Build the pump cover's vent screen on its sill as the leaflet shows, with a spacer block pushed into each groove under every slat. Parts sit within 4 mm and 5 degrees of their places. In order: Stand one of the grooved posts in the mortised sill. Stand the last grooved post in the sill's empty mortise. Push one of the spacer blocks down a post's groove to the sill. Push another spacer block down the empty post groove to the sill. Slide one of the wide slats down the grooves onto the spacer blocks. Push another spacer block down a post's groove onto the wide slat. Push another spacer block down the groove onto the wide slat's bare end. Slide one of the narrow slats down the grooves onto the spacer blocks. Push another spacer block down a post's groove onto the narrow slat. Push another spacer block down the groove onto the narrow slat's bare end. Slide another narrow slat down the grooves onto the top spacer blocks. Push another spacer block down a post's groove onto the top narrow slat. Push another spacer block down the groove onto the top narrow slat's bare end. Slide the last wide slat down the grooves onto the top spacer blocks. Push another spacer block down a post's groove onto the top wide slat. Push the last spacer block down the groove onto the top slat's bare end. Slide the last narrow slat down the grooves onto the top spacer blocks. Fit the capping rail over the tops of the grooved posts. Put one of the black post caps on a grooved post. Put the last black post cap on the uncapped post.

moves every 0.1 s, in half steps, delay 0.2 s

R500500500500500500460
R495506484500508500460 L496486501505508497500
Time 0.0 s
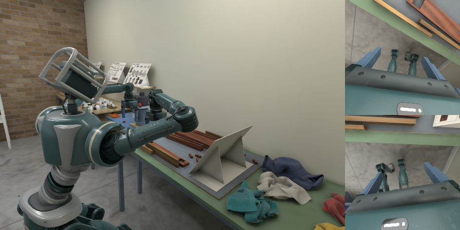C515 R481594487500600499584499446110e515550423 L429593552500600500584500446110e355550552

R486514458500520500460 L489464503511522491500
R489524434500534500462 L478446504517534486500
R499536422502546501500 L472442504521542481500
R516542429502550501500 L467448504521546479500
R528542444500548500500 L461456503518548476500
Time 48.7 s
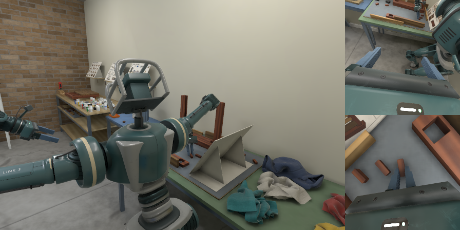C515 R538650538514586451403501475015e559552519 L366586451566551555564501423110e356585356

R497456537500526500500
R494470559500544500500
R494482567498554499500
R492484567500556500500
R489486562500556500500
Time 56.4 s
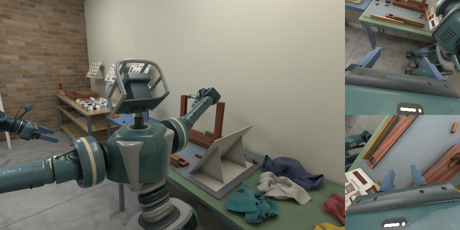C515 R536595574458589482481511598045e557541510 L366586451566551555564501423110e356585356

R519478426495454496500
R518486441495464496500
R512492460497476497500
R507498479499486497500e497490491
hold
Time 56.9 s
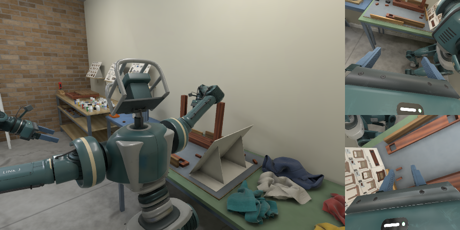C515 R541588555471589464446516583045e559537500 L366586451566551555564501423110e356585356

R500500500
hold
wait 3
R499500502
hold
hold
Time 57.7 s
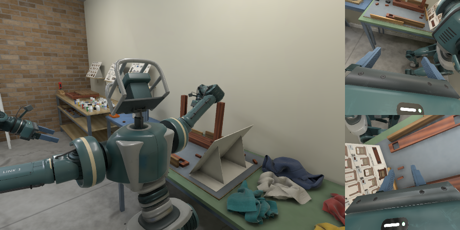C515 R541588553474589463443516580045e559536499 L366586451566551555564501423110e356585356

hold
B504500500
B514500500
B527500500
B540500500
B550500500
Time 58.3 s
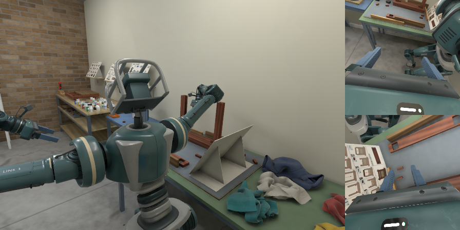C515 R540588555473589463443516580045e557536501 L365586452565551555564501423110e354585357

B558500500
B561499500
B561499500
B556500500
B549500500
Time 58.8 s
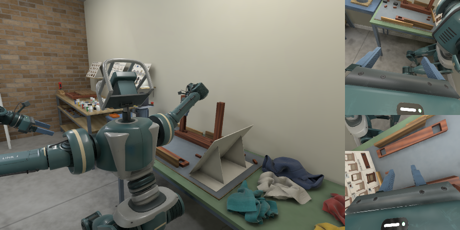C515 R521588575474589463443516580045e539536521 L346586473565551555564501423110e336585378

B539500501
B527500501
B513500500
hold
hold
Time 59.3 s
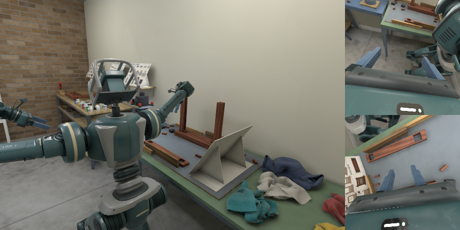C515 R504588594474589462442517580045e522536539 L329586491566551555564501423110e320585396

hold
hold
hold
hold
R526506483
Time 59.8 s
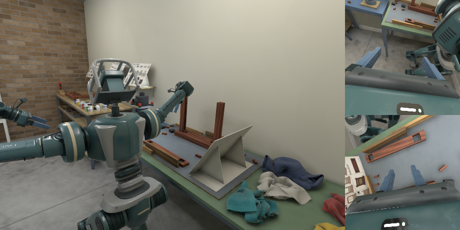C515 R504588594474589463442517580045e522536540 L329586491565551555564501423110e319585396

R554512469502500501500
R577526474
R592540487503494499500
R599550499501478496500
R601552504500460494500
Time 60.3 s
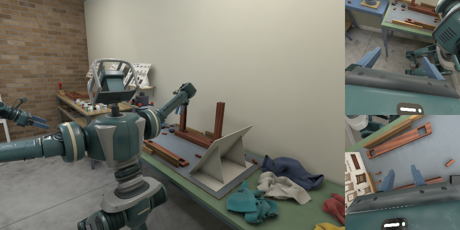C515 R517592589473589464442515580045e525538535 L329586491566551555564501423110e319585396

R600552510498450493500
R596548513499446491500e498520541
R596542513500442492500e493512537
R595534513501442490500
R593528512501444490500
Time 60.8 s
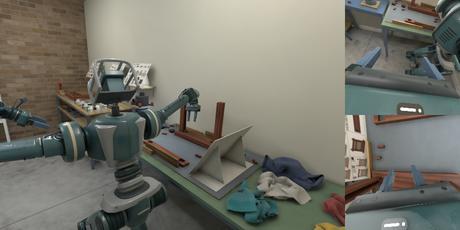C515 R543605591493590456416519552045e529546542 L329586491565551555564501423110e319584396

R593522512501444490500
R593516512501444490500
R593508512503442490500
R595500513502442492500
R597492511502444492500
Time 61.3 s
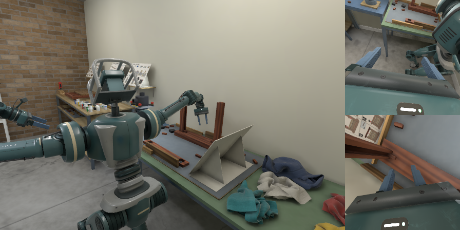C515 R568611594522589460403526504045e530551546 L329586491565551555564501423110e319584396

R596492513502444492500
R597498518504444493500
R590522526504442493500
R578550533504446493500
R553572531502460494500
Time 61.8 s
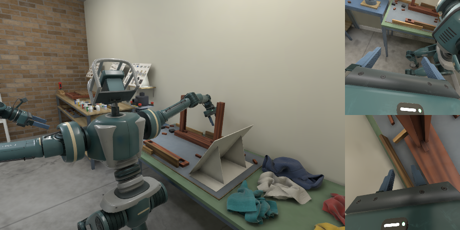C515 R594610597543588479415531456045e533554544 L329586491566551555564501423110e319584396

R533578521501476496500
R517568512503488499500
R511550504
R506526500
R502508501
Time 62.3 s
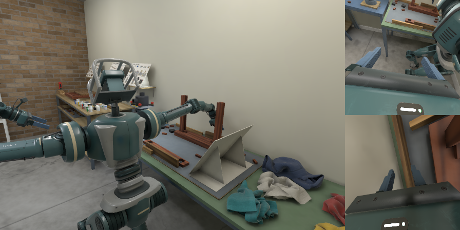C515 R605628602549587492430533436045e537564546 L329586491565551555564501423110e319584396

hold
hold
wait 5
R503500497
hold
hold
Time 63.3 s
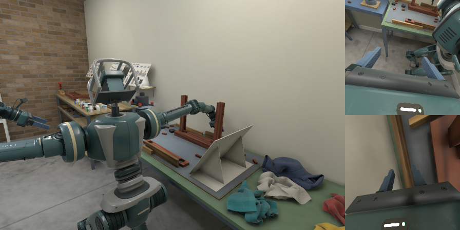C515 R606631602549587492430533436045e537566547 L329586491565551555564501423110e319584396

hold
R507520498
R514538494498500499500
R514548496
R513548498e503534509
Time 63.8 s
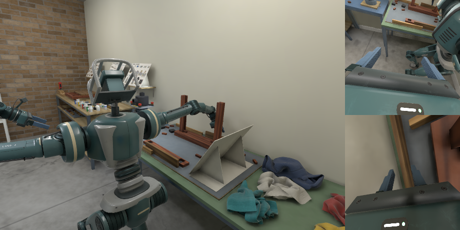C515 R607633601549587492430533436045e537567547 L329586491566551555564501423110e319584396

R511544499
R509538499
R506522500
hold
hold
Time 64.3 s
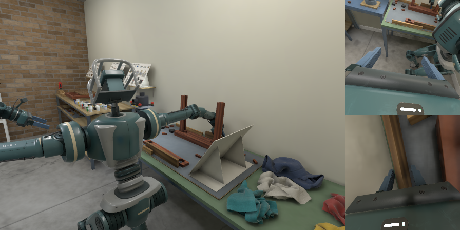C515 R610645600549587491430533436045e537575550 L329586491565551555564501423110e319584396

R501500498500500500460
R501500498500500500460
R500500500500500500461
hold
hold
